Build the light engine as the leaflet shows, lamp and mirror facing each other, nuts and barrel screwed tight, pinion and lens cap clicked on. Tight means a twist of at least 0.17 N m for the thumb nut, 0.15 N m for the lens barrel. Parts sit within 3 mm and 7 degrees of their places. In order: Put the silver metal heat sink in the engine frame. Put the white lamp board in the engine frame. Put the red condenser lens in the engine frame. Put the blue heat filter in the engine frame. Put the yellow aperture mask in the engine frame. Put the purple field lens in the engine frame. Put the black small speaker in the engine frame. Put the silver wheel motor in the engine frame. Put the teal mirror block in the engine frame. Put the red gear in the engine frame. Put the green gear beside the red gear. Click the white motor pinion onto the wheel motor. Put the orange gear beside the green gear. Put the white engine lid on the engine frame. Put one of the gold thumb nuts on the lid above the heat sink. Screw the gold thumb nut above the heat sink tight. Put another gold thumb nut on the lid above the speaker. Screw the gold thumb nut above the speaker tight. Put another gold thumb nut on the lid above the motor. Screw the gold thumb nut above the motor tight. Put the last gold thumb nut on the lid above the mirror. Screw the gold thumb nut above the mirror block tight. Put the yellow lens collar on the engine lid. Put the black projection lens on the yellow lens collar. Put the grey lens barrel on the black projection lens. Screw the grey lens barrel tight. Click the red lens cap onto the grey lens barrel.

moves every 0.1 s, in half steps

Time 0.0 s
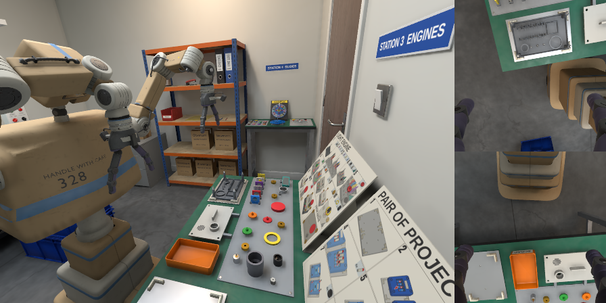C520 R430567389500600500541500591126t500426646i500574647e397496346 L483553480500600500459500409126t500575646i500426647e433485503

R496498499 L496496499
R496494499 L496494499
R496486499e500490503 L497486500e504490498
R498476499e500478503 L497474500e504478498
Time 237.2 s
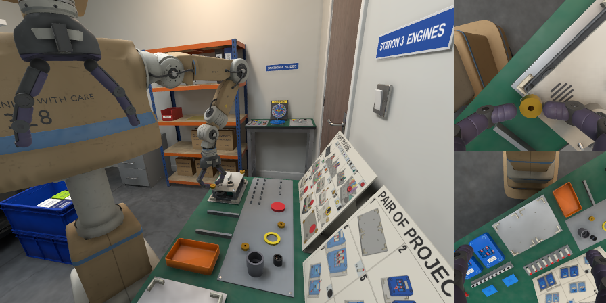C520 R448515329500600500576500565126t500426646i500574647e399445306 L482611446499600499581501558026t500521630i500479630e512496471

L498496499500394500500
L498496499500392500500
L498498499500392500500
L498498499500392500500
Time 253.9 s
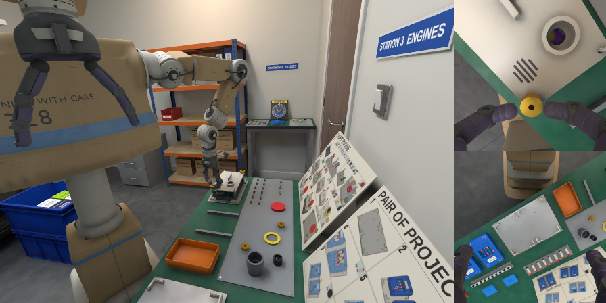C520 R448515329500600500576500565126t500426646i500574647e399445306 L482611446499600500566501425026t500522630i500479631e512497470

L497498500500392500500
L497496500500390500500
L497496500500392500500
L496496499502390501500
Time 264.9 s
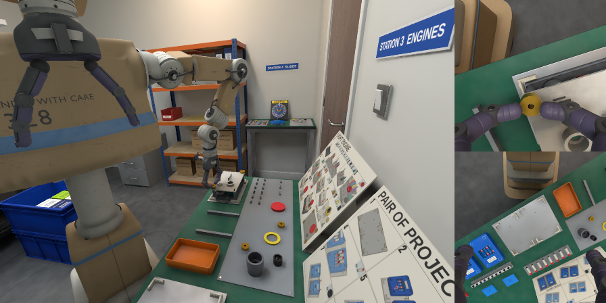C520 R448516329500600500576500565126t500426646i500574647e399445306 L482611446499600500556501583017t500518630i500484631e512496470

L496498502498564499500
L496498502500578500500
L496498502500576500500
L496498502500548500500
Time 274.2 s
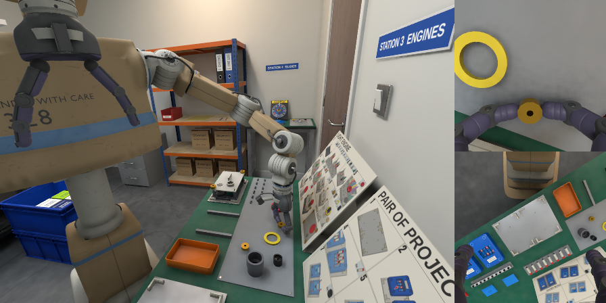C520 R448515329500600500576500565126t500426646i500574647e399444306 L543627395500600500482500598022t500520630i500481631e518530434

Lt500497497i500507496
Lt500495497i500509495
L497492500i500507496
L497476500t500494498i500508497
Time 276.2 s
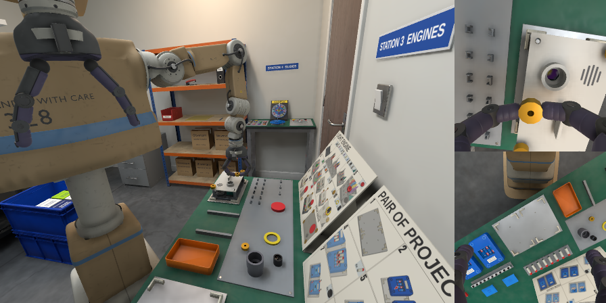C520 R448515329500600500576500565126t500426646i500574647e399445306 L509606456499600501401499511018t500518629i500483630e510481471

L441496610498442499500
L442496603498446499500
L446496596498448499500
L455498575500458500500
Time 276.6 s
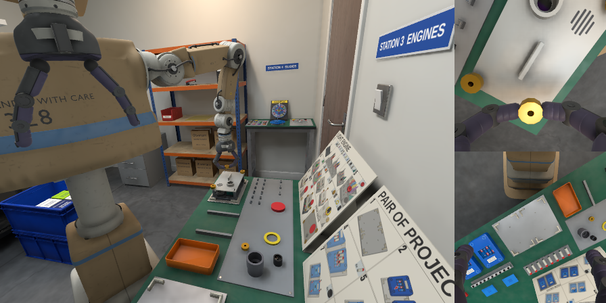C520 R448515329500600500576500565126t500426646i500574647e399445306 L497606480499600500406499466018t500518629i500483630e509481472

L469498552501470498500
L482498527
L492496509
L496496502500500500500
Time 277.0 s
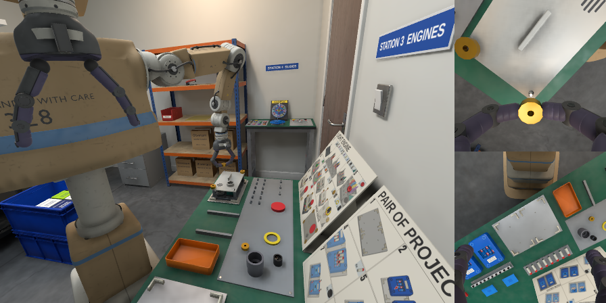C520 R448516329500600500576500565126t500426646i500574647e399445306 L494606485500600500410500457018t500518629i500483630e509483473

hold
hold
L497498497
L497502497
L497506497
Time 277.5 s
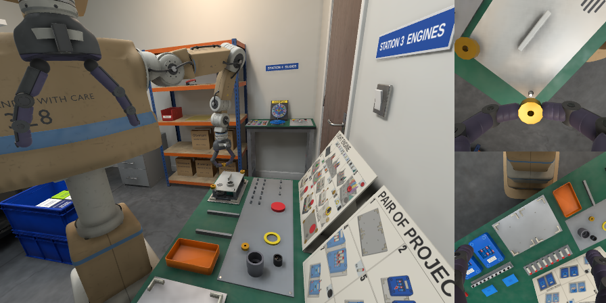C520 R448515329500600500576500565126t500426646i500574647e399445306 L494606485500600500410500457018t500518629i500483630e509483473

L497508500500496500500
L497508500500492500500
L497506500500492500500
L497506500500492500500
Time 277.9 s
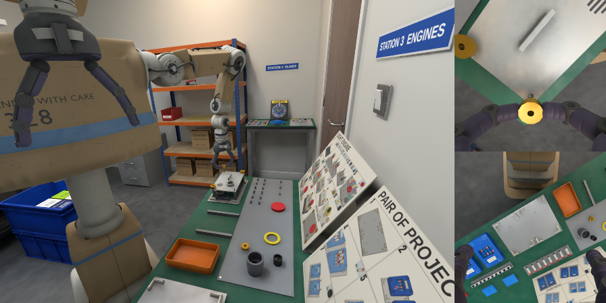C520 R448515329500600500576500565126t500426646i500574647e399445306 L494608485499600500411500454018t500518629i500483630e509485473

L497508500500490500500
L497508500500490500500
L497506500501492498500
L497506500501492498500
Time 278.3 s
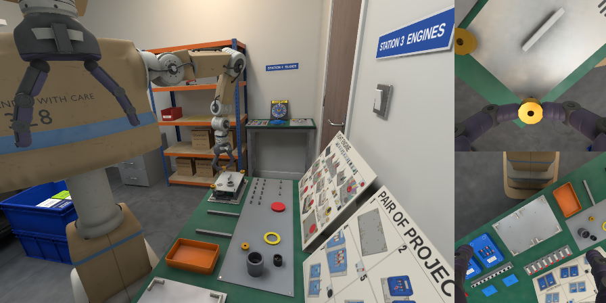C520 R448515329500600500576500565126t500426646i500574647e399445306 L494610485499600500415500448018t500518629i500483630e509487473

L497508500500492500500
L497508500500492500500
L498508499
L498506499
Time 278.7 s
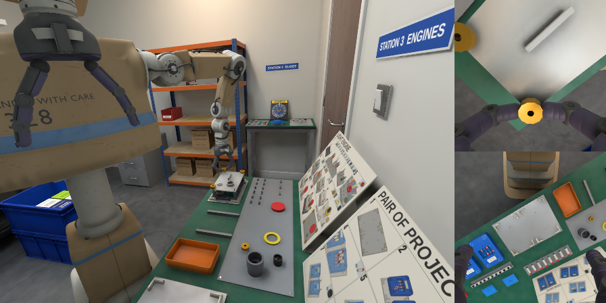C520 R448515329500600500576500565126t500426646i500574647e399445306 L494613485499600501417500444018t500518629i500483630e509490473

L497502500
L497496500
hold
L497498500
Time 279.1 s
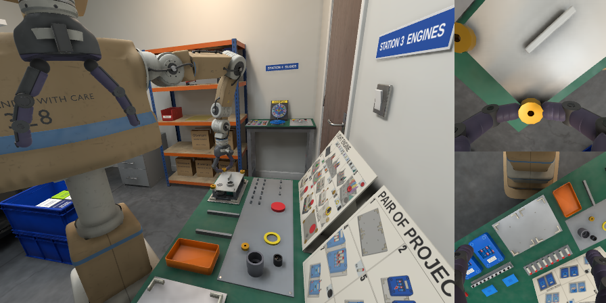C520 R448516329500600500576500565126t500426646i500574647e399445306 L494613485499600501417500444018t500518629i500484630e509490473

hold
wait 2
L497498500498542499500
L497498500498586499500
L497498500500608500500
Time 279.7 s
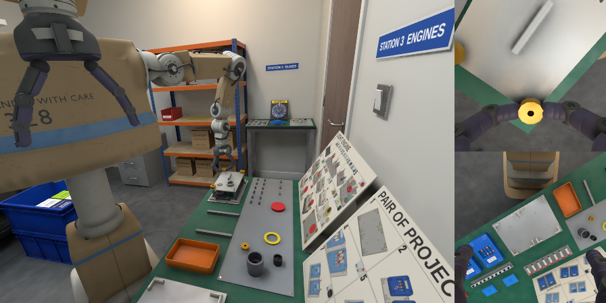C520 R448515329500600500576500565126t500426646i500574647e399445306 L494613485500600500405500469018t500518629i500484630e509490473

L497498500500608500500
L498498499500610500500
L498498499500610500500
L497498500500606500500
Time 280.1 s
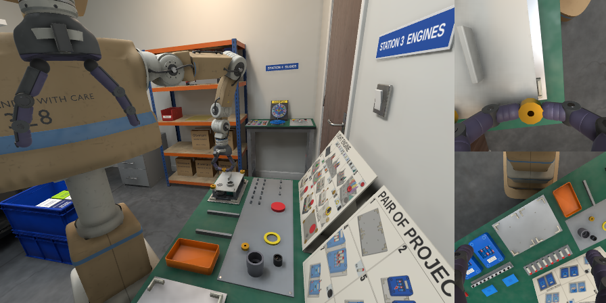C520 R448515329500600500576500565126t500426646i500574647e399445306 L494613485500600500411500545018t500518629i500484630e509490473

L497498500500610500500
L496498499500610500500
L496498499500610500500
L497498500500608500500
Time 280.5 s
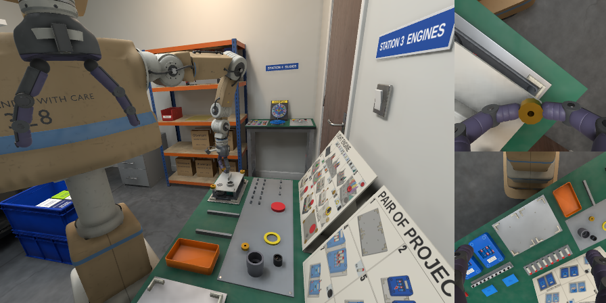C520 R448516329500600500576500565126t500426646i500574647e399445306 L494613485500600500470500595018t500518629i500484630e510491473

L497498500500606500500
L497498500500608500500
L497498500500606500500
L497498500500608500500
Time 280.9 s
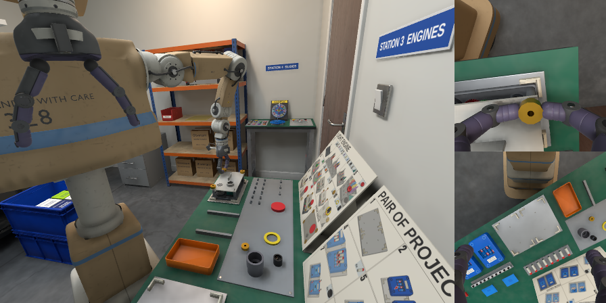C520 R448515329500600500576500565126t500426646i500574647e399445306 L494613485500600500545500589018t500518629i500483630e510491472

L497498500500608500500
L496498502500608500500
L496498502500608500500
L497498500500610500500
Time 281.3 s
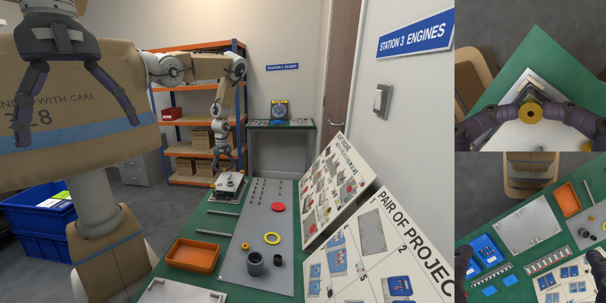C520 R448516329500600500576500565126t500426646i500574647e399445306 L494613485499600500595501532018t500518629i500484630e510491472

L497498500500610500500
L497498500498608499500
L497498500498608499500
L497498500500608500500
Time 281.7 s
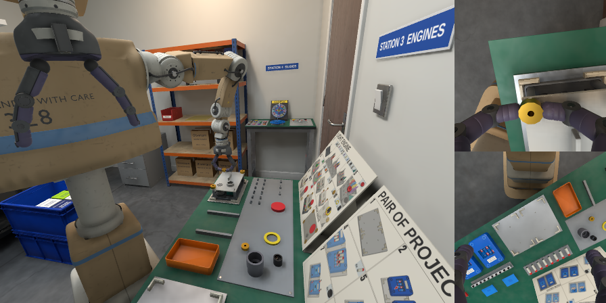C520 R448516329500600500576500565126t500426646i500574647e399445306 L494613485499600500590501456018t500518629i500484630e510491472

L497498500500608500500
L497498500500610500500
L499498502498610499500i500510495
L499498502498608499500
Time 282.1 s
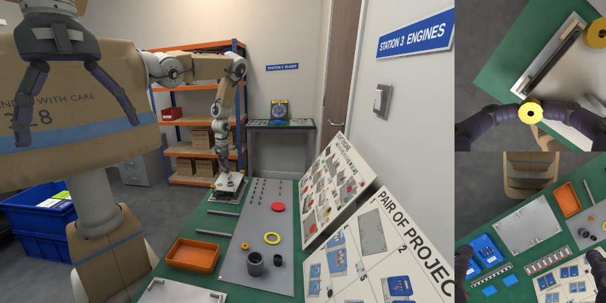C520 R448516329500600500576500565126t500426646i500574647e399445306 L494613485499600500541501409018t500518629i500484630e511491472

L497498500500608500500
L497498500500608500500
L497498500500600500500
L497498500500564500500
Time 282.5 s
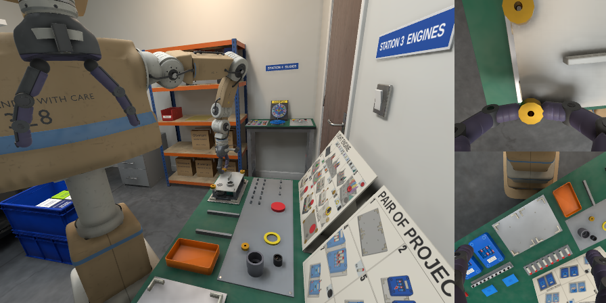C520 R448515329500600500576500565126t500426646i500574647e399445306 L494613485499600500458500409018t500518629i500484630e511491472

hold
hold
hold
Lt500497499i500505498
L499496502498498499500t500499500i500501500
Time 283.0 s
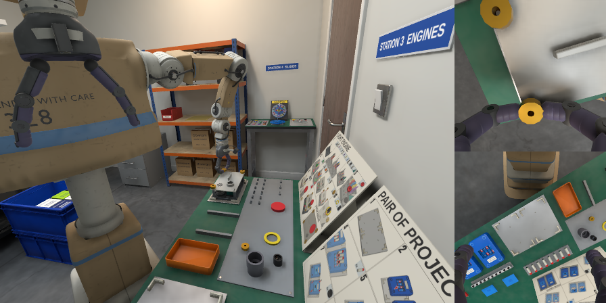C520 R448516329500600500576500565126t500426646i500574647e399445306 L494613485499600501449500414018t500518630i500484630e511491471

L499490502498496499500t500502500i500498500
L497484500500490500500t500504500i500496500
L497482500500454500500t500504500
L497486500500416500500t500502500
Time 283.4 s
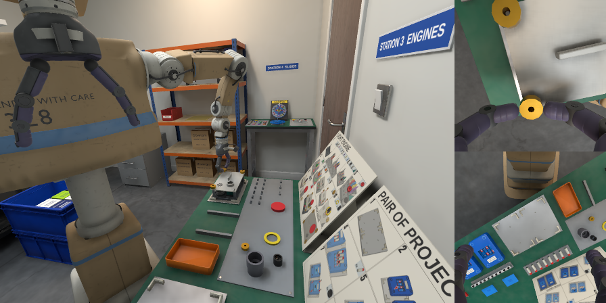C520 R448515329500600500576500565126t500426646i500574647e399445306 L494611485499600500461500408025t500522630i500480630e511490471

Re505500507 L497492500501392498500i500498500e495492506
L497496500501388498500i500498500
L496496499500386500500
L494496500500386500500
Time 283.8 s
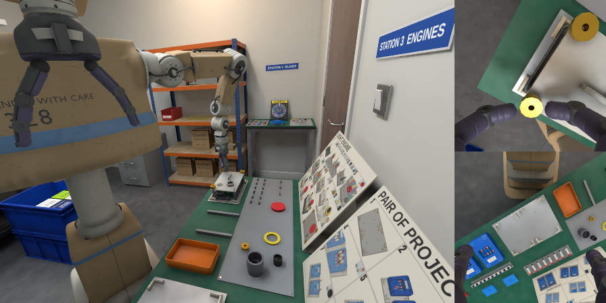C520 R448515329500600500576500565126t500426646i500574647e399445306 L494610485500600500539500408028t500523630i500478630e510488472

L496496499500386500500
L497498497500386500500
L498498499500384500500
L497498500501382498500
